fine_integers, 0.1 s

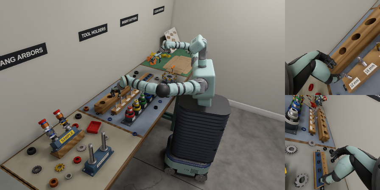R 477 -347 202, 0 0 -100, 87 49 1, 62, tips 13 2 105, 20 77 105, 6 77 105. L 686 288 144, 0 0 -100, -97 26 0, 26, tips 13 -20 104, 20 -59 106, 5 -59 105. Base. Camera 252 1503 1002, 15 -82 -55, -97 -22 6
47729,-34663,20177,15834,27109,92,6226,1262,179,10456,1970,7658,10549,551,7672,10519,68618,28818,14422,-19098,24927,15,2594,1298,-2001,10414,1982,-5850,10555,500,-5860,10536,0,0,0

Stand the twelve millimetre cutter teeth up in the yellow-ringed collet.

48047,-34179,20211,15838,27106,-24,6273,1266,119,10457,1962,7715,10531,556,7689,10520,68884,29256,14057,-19117,24966,-27,2620,1308,-1968,10420,1981,-5870,10559,498,-5879,10542,34,88,12
